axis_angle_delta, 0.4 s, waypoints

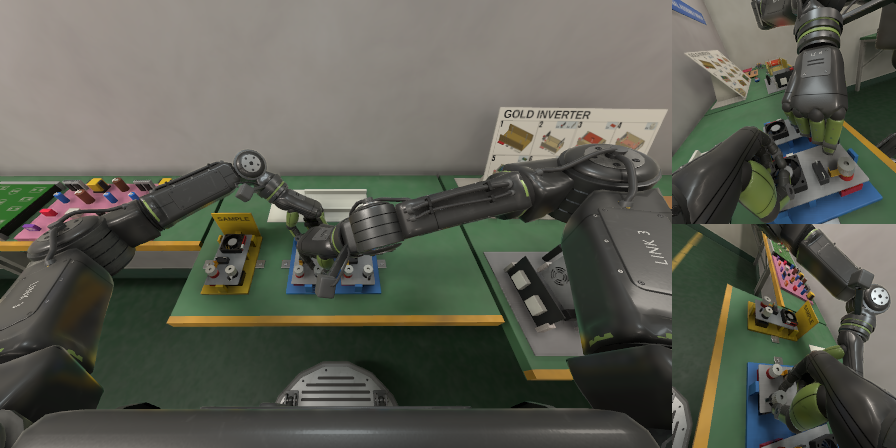R 340 40 55, 0 0 -100, 54 84 0, 7, tips 14 31 124, 16 60 125, 6 45 62, -10 43 56, -22 42 51. L 421 59 42, -40 -14 -90, -6 99 -13, 0, tips 18 -38 106, 19 -56 108, 6 -44 74, -10 -40 66, -21 -39 60. Base. Head 0 50. Camera 98 1 496, 64 0 -77, 0 -100 0

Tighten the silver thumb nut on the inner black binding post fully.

right position: 0.0 0.0 -0.1; rotation: 0.00 0.01 1.00 10.2; gripper: 1.3; thumb: 0.0 -0.4 0.0; index: 0.0 0.5 0.0; middle: 0.0 0.0 0.0; ring: 0.0 -0.1 0.0; little: 0.1 0.0 0.1
left position: -0.1 0.0 -0.6; rotation: 0.21 0.89 -0.40 0.2; gripper: 0.1; thumb: -0.3 0.3 0.3; index: 0.0 0.0 0.0; middle: 0.0 0.0 0.0; ring: 0.0 0.0 0.0; little: 0.0 0.0 0.0
base: 0.0 0.0 0.0
